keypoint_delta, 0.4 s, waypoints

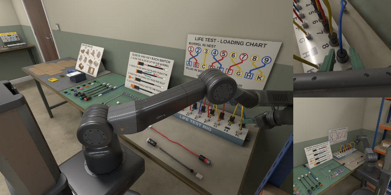R 502 518 629, -35 64 68, 89 0 46, 32. Base. Camera 605, -1 51 86, 100 2 0

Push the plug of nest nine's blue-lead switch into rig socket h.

R491415528548532499558533470 B500500500
